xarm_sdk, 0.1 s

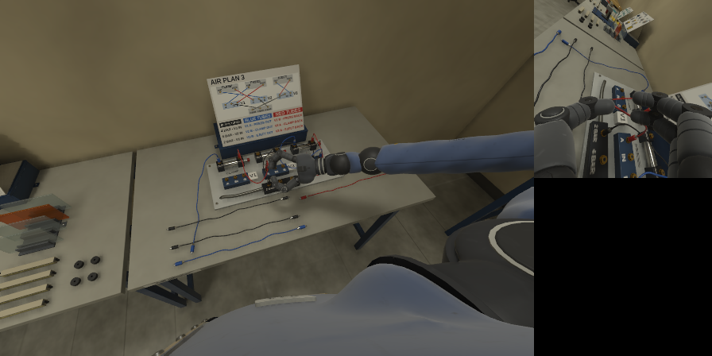R 623 -188 159, 39 84 -37, 82 -13 56, 24, tips 0 -24 158, 15 23 160, -15 23 160. Base. Head -16 53. Camera 126 -30 830, 57 -17 -80, -28 -96 0
arm.set_servo_cartesian([622.5, -188.4, 159.0, 123.2, -47.8, 129.2])
arm.set_gripper_position(134)
arm.move_thumb(0.0, -23.8, 158.4)
arm.move_index(15.2, 22.8, 160.1)
arm.move_middle(-15.2, 22.5, 160.0)
base.move(0.0, 0.0, 0.0)
head.move(-16.5, 53.2)

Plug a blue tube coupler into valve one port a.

arm.set_servo_cartesian([602.0, -146.6, 158.2, 123.2, -30.5, 137.9])
arm.set_gripper_position(133)
arm.move_thumb(0.0, -24.2, 158.4)
arm.move_index(15.2, 22.5, 160.0)
arm.move_middle(-15.2, 23.4, 160.6)
head.move(-16.4, 53.2)
